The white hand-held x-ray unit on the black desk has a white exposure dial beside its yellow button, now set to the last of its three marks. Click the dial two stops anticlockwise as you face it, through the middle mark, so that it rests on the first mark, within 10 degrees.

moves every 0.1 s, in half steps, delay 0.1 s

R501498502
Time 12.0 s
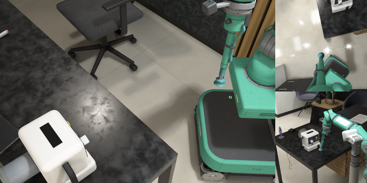C551 R551654378497597476436517575040e624600459

R493500501494498499500
R479504499487496500500
R464510496478492502500
R452516494471490502500
R445518492467490503500
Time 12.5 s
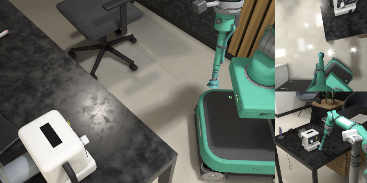C551 R546655377498593464433526570040e624600460

R444518490464492506500
R444518490462494507500
R443518492463496508500
R441520490465500510500
R443520489465504510500
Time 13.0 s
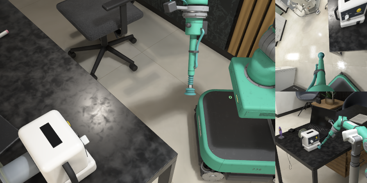C551 R528662374496574433427544552040e620601462

R446520489466506511500
R444520490467508513500
R443518489465510514500
R442520487465512514500
R442520487468516515500
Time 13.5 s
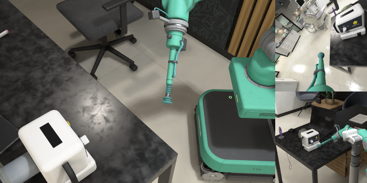C551 R514667371485551415425550543040e615602463

R443520489471520515500
R443520489473522514500
R442520487474524513500
R440518488477526513500
R444518490478528514500
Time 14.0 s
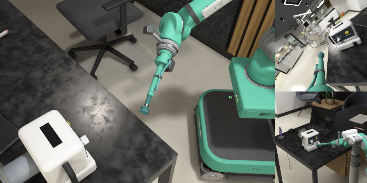C551 R498674368464526411427552545040e607607461

R447520491480530513500
R447518491483530511500
R445518492486532511500
R447516493489534511500
R452516494489532509500
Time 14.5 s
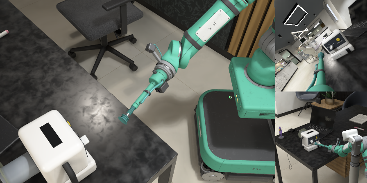C551 R481680365436507423436551558040e598614453

R458514495492530506500
R465510497495526507500
R476506498497520505500
R484504500497512502500
R494498502498506501500
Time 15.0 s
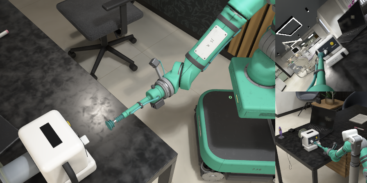C551 R473684363422500437446551567040e595619446

R500498503
hold
hold
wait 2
R501494502
hold
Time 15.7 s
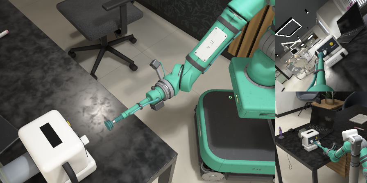C551 R473684364421500438447551567040e595619446

hold
hold
R481494489
R462490474
R454492467
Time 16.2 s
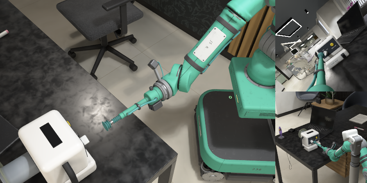C551 R469683361421500438447551567040e592620444

R454490467
R454492467
R457496468
R469500476
R480504485
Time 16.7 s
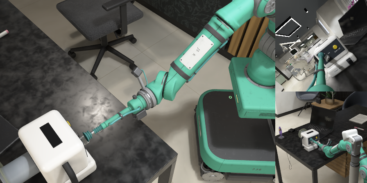C551 R457682352421500438447551567040e586625440

R491506495
R497512500499500498500
R500516503488500491500
R498522504479500483500
R499524506476500478500
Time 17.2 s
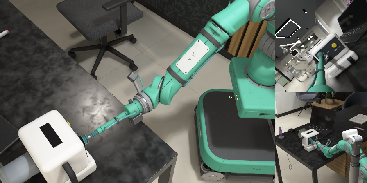C551 R455685351421500438449557564040e582628438

R499522506470500475500
R501524504456500463500
R500526503445500452500
R501528502438500447500
R503530500437498445500
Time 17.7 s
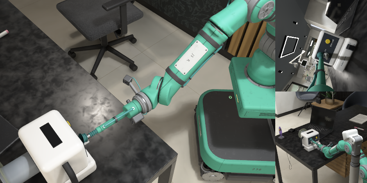C551 R454684352421498438472590533040e581628437

R506534498437498445500
R504536499438498444500
R501534502438500444500
R500532503437500445500
R503532498437498445500
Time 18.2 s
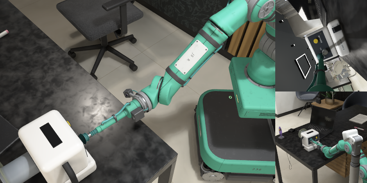C551 R455684352421498439523592468040e581628437

R503532500437498445500
R498524507435500446500
R498524507451500457500
R498526504477500477500
hold
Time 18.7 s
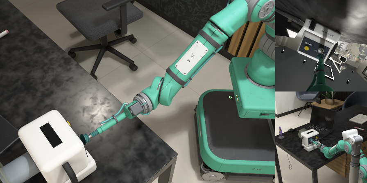C551 R455685351421498438551554433040e581627437

hold
hold
R503514500495500491500
R508502497490500487500
R509492493493498491500
R515486496
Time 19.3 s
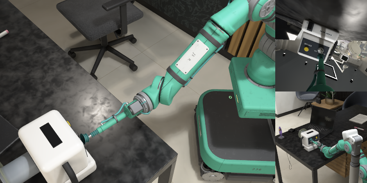C551 R456685351421500438554548431040e582626437

R530482519497500500500
R551490539
R566496552
R573498557
R566496555
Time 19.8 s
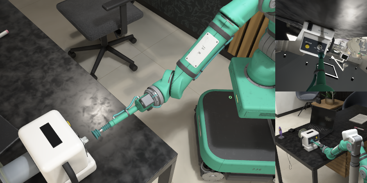C551 R468683359421500438555547430040e592618444

R556498545
R534500527
hold
hold
hold
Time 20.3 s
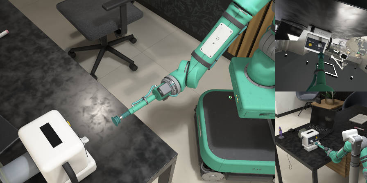C551 R478683366421500438555547430040e598615447

hold
hold
hold
hold
hold
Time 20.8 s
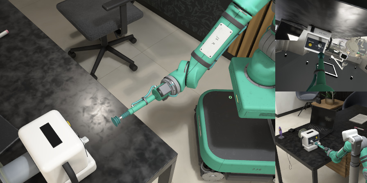C551 R478683366421500438555547430040e597615447

hold
hold
hold
hold
hold
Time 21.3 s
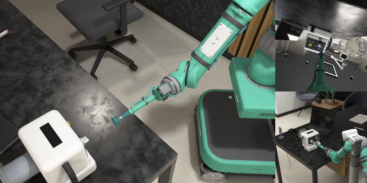C551 R478683366421500438555547430040e597615447

done
